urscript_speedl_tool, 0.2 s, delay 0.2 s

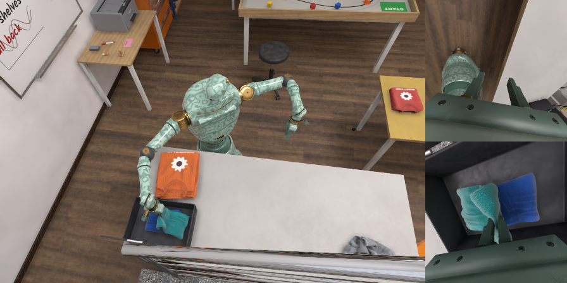R -467 1625 503, 12 98 -13, -97 14 19, 9. L 366 1611 1024, -29 91 -30, -17 -35 -92, 50. Base. Camera 1766, -8 85 53, 100 9 0

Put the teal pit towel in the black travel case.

speedl(in_tool([-0.006, 0.096, 0.061, 0.18, 0.00, -0.02]), a=5) # right
rq_move(242) # right
speedl(in_tool([0.000, 0.000, 0.000, 0.00, 0.00, 0.00]), a=5) # left
rq_move(138) # left
set_base([0.000, 0.000, 0.00])
